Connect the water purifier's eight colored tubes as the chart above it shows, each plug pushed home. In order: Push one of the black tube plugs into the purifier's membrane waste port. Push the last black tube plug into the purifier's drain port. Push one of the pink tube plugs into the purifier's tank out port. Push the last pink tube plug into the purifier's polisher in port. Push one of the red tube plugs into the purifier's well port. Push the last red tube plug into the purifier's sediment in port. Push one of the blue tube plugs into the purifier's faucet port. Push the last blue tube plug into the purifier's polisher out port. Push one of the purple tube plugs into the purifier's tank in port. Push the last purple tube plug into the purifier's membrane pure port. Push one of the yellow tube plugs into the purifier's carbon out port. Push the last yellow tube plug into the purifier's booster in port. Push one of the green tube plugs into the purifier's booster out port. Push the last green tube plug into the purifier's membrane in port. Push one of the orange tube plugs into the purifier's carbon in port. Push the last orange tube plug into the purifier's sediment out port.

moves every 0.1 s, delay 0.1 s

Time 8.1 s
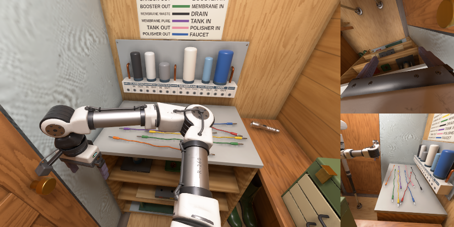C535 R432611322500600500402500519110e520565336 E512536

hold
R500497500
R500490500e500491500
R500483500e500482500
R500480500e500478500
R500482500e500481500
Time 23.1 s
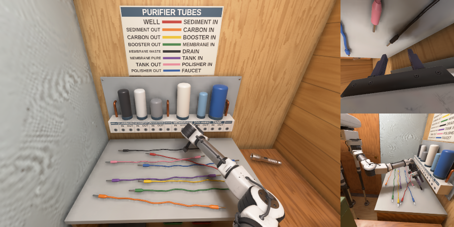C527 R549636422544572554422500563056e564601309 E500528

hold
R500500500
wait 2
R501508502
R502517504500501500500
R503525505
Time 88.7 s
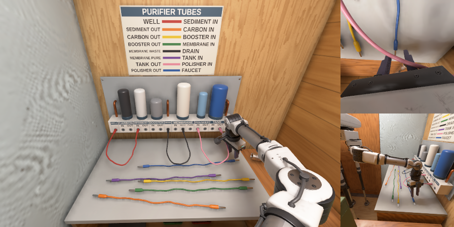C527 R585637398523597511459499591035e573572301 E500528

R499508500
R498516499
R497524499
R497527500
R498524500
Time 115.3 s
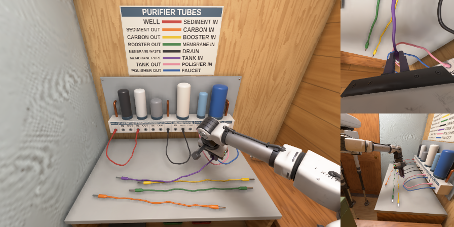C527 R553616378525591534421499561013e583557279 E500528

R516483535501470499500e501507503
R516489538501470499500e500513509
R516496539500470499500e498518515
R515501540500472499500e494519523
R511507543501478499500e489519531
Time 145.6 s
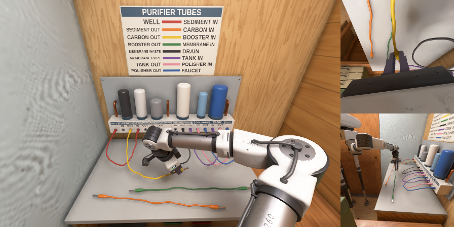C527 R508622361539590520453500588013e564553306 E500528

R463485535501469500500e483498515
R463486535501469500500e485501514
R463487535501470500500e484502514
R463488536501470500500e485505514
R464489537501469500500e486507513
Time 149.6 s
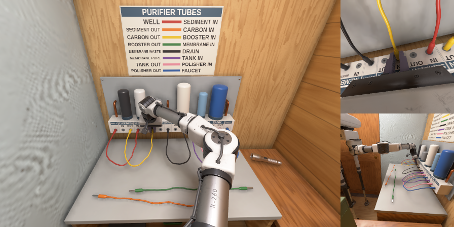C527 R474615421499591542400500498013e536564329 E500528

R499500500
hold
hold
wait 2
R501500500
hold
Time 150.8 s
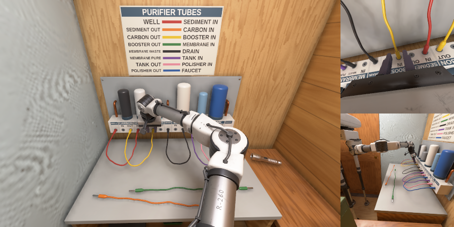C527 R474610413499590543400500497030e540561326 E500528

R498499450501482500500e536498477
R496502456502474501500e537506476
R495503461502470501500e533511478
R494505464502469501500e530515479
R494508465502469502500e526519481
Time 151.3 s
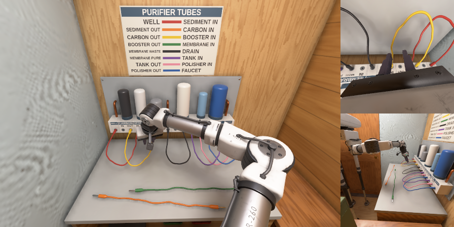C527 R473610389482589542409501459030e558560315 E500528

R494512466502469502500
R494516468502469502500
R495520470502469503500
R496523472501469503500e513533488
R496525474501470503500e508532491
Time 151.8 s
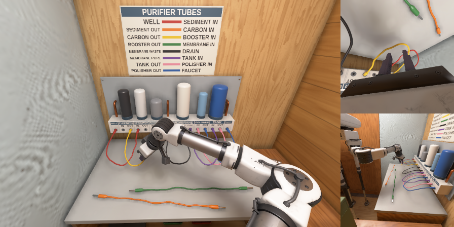C527 R470619370455586526450500413030e571577304 E500528

R495526475501470503500e505533493
R496527475501469503500e503532494
R497528475500469503500
R497525478500475503500
R498519483500485502500
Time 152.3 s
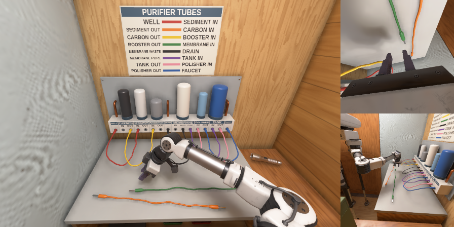C527 R468632358443582501498500400030e573591301 E500528

R499512489500493500500
R500506495
hold
hold
R500500500
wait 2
R497507499
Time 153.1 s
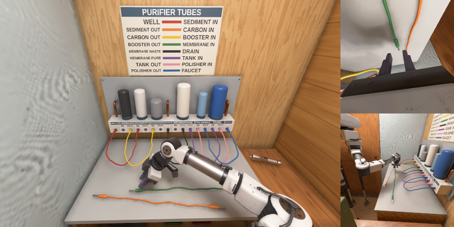C527 R468636354443582495508500400030e572597301 E500528

R494515498
R493523498e497509501
R494526499e497509501
R496522499
R498516499
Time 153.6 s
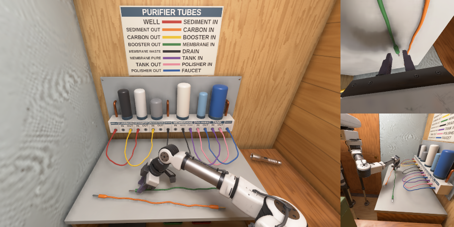C527 R465645353443582495508500400030e571600301 E500528

R500508500
hold
hold
R500503500500500500471
hold
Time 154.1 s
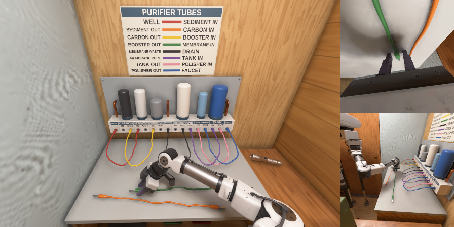C527 R465649353443582495508500400030e571603301 E500528

hold
hold
hold
hold
hold
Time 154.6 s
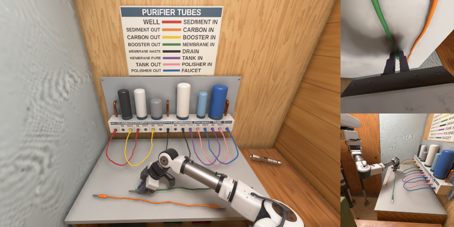C527 R465648353442582495508500400012e571603301 E500528

hold
R500491502
R501479504500503499500
R502467506500513500500e506478499
R504462509500522500500
R506462514500527500500
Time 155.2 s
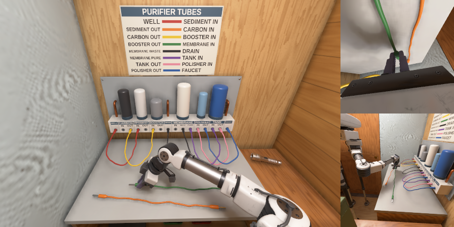C527 R465639355443582503495500400012e572598301 E500528

R508465519500529501500
R511470524500530501500e504472498
R513475529500530500500
R515480532500529500500
R516483534501529500500
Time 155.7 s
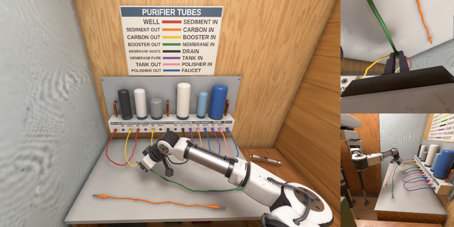C527 R472621369454582534440500420012e575581300 E500528

R517486534501530500500
R517487535500530500500e490480512
R517488535500530500500e486479515
R516489535500529500500
R516490536501529500500
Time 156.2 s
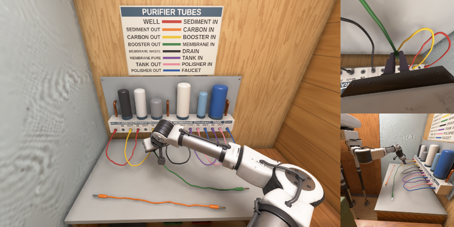C527 R480615386476582552409500458012e571573305 E500528

R515492538501529500500
R512499541500522500500e475492523
R508505543500514500500e476496521
R505507535500507500500e482503516
R502508523
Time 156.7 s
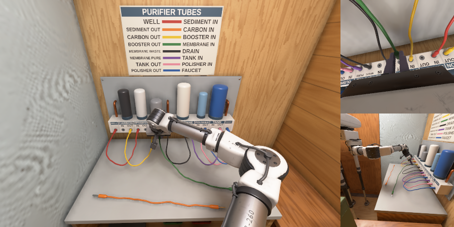C527 R486614407498582557400500497012e559569316 E500528

R500505511
hold
hold
hold
hold
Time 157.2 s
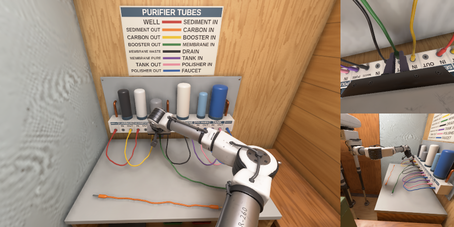C527 R486616412498582558400500497012e556571319 E500528

hold
hold
hold
hold
R500500503
R500500506
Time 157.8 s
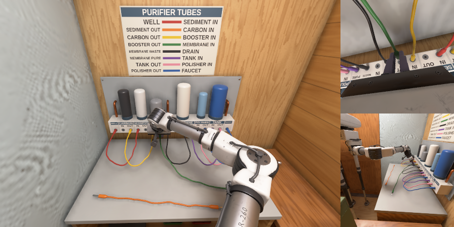C527 R486616412498582557400500497012e556571318 E500528

R500500508
R500500508
R500500509
R499500510
R500500512501501499500
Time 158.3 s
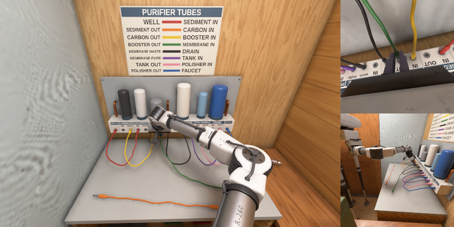C527 R486616416498582557400500497012e554572320 E500528

R500500513
R500500515
R500500515e492499505
R500500515e494497503
R500500513e495501503
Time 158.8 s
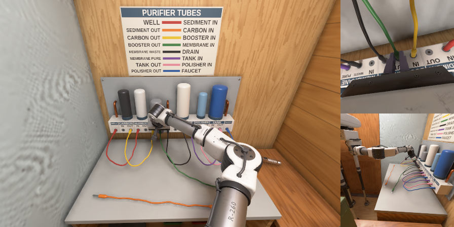C527 R485616422499582557400500498012e549572323 E500528

Re497502502
hold
R501500503
R501500499
hold
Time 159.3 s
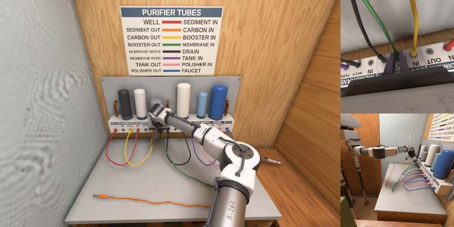C527 R485616422499582557400501498012e549572324 E500528

R500500499
R500500499500500500500
hold
R500500499500500500517
hold
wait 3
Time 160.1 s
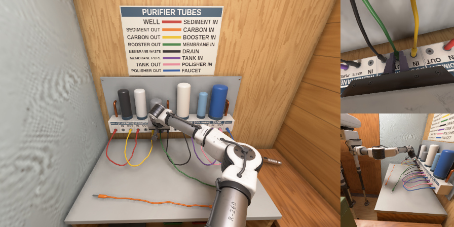C527 R485616422499581558400500497013e550572323 E500528

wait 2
R500500501
R500498499
R500492492
R501485482
R502485466e519488485
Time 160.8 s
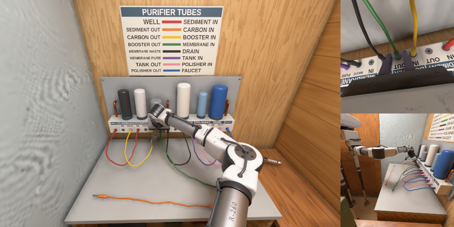C527 R485615421499582558400500497029e550571322 E500528

R504490454499501500500e524487480
R513498451498510500500e524490479
R524504454498519501500e520492481
R532508462497525501500e516494484
R536509468497528501500e511495488
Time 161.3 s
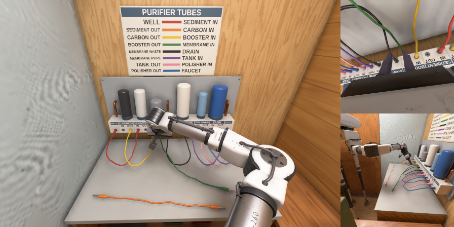C527 R491611399506582557401500511029e562566313 E500528

R538510472497530501500e509497490
R539510474497530501500e508498491
R540510474497530501500e509499490
R539509474497530502500
R539509473497530502500
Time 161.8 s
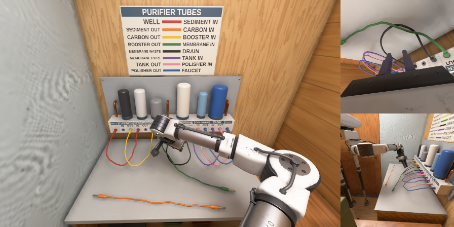C527 R514616382533585541423499564029e569565305 E500528

R539510474498530502500e511501487
R538511474498529502500e509489485
R538512474498529502500e509488484
R537514474499530502500e508485483
R536517475499530503500e509491483
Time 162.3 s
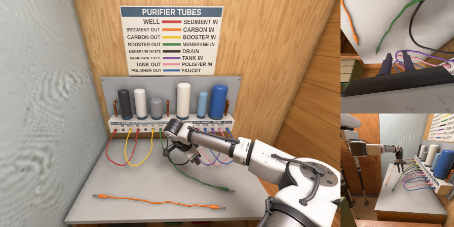C527 R532621370545588518463500593029e573563299 E500528

R535518476499529503500e512503483
R534520476500529503500e513511483
R533522476500529503500e513512482
R531522478500527502500e509500483
R524517483500518501500e506494486
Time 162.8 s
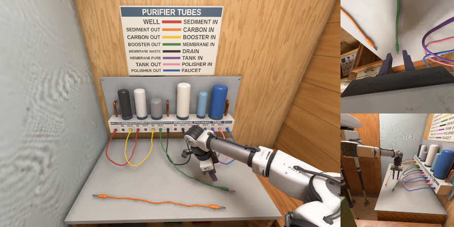C527 R551631357543590493517500599029e580564289 E500528

R515511489500508501500
R508505494
R503502498500500500500
hold
hold
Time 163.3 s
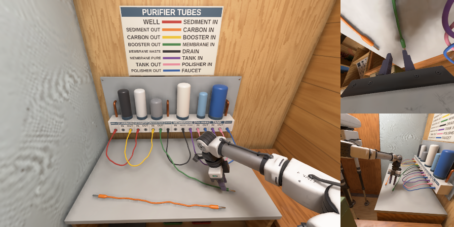C527 R558637351540591486534500594029e582563284 E500528

hold
R503507504500498500500
R507515508500496500500
R509523511500495500500
R509526511500495500500
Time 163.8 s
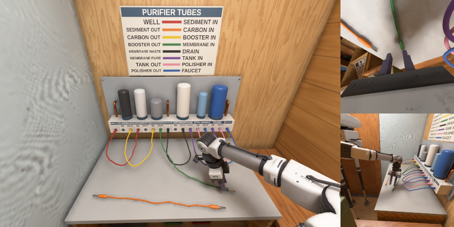C527 R560640353540591487531500595029e582565285 E500528

R505523507e499509505
R502517502
R501509500
R500503500
R500503500500499500471
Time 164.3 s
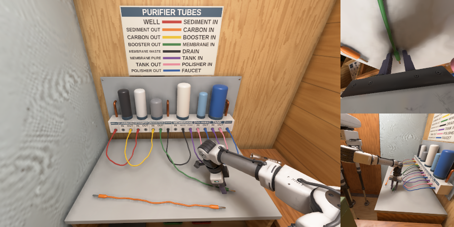C527 R562649356541591488527500596029e582570287 E500528

hold
hold
hold
hold
hold
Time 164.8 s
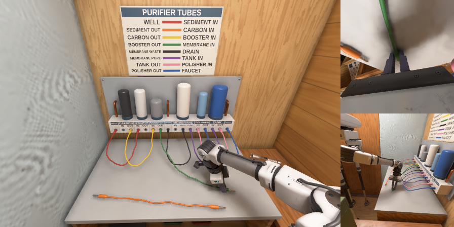C527 R562649356541590489526500597013e582570288 E500528

hold
hold
R499491501
R497478501501498500500
R492462500500488500500
R485453499500478500500e499469488
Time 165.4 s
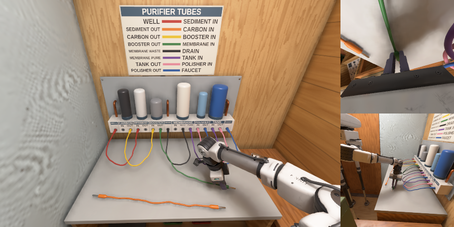C527 R561643356541591491523500597013e582568286 E500528

R475452500500472500500e498468488
R466458500500471500500e496474492
R457466499499470500500e495480497
R452472499499470500500e494485502
R449476500500470500500e493488506
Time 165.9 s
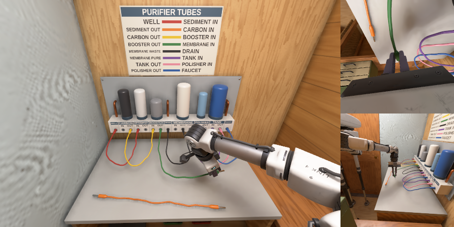C527 R544621356541590513470500596013e580553281 E500528

R448479504500470501500e491491511
R451483514499470501500e490495517
R456486526499470500500
R466491540500470500500
R476496550501470501500e491512522
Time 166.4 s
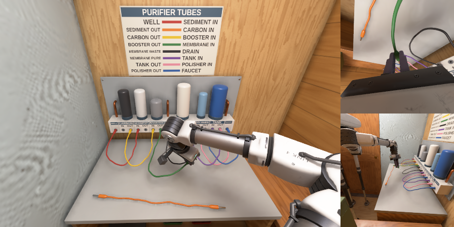C527 R518611363528591531424501565013e575550289 E500528

R485499554501470501500e492514520
R488500556501470500500e492517521
R490502556501470500500e491521522
R491505556501472500500e488520523
R494509554501479500500e484518525
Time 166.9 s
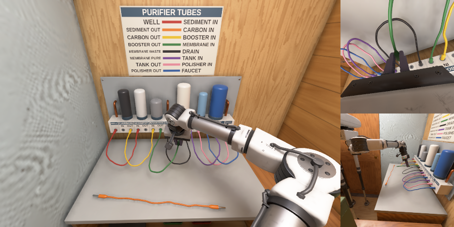C527 R510611392506591541401500515013e570558301 E500528

R496512550501486500500e481517526
R498512538
R500509524
R502505511
R501502503500500500500
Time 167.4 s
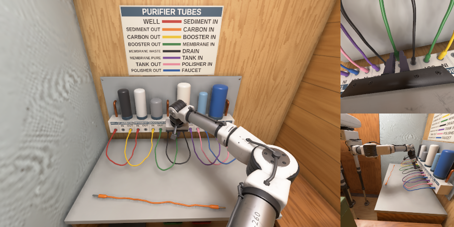C527 R508616412499591542400500497013e561565313 E500528

R501500500
hold
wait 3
R500500503
R499500506
R499501508
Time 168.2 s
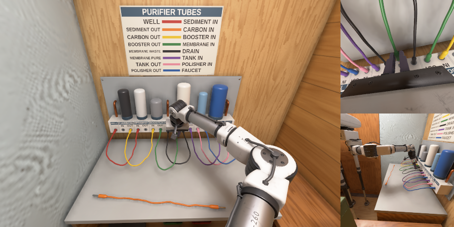C527 R508616413499591542400500497013e561566314 E500528

R499500508
R500500509
R500500510
R500500512
R500500513
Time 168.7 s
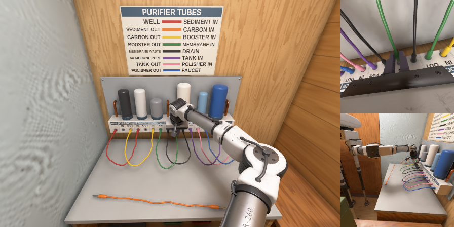C527 R508616417498591542400500497013e558567316 E500528

R500500515e490498507
R500500515
R501500515
R501500513
hold
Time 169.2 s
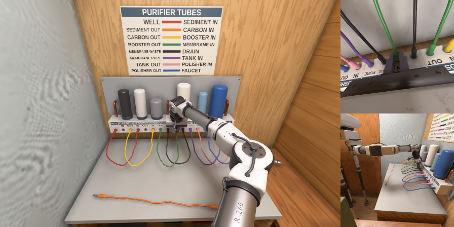C527 R507616423498592540400500497013e553567320 E500528

R501500508
R501500504
R501500500
R501500499
hold
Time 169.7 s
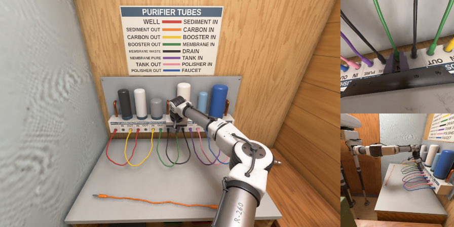C527 R507616422498591541400500497013e553567320 E500528

hold
R500500500500501499517
hold
R500499500500500500500
hold
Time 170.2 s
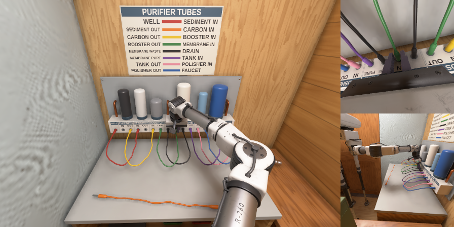C527 R507616422499591541400500498026e553567320 E500528

R500500500
hold
R500499499
R500492492
R500484481
R500484463e523486478
R496491449500498500500e529486471
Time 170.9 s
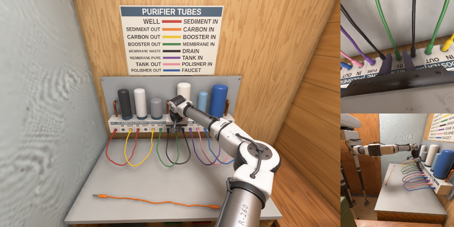C527 R507613419499591542400500497030e556565317 E500528

R483500446501490500500e528495472
R467506448502481501500e522503478
R454511454502475501500e514509487
R447512460502472501500e506511496
R444512463502471501500e502514502
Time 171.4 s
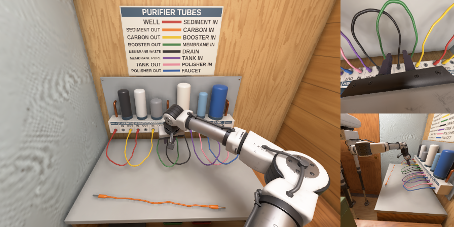C527 R496613392489589544403500474030e569564305 E500528

R444512463503470502500e498517506
R444512463503470503500e496517508
R444513463502471503500e493517511
R444515463502471503500e488518515
R446517463502471503500
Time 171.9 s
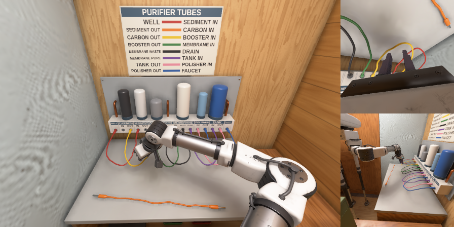C527 R466619372464586535431501428030e567571308 E500528

R448521464501471503500
R449525465501472503500e478524520
R453526468501474503500e477523519
R460524472500477503500e479522516
R471518480500485503500
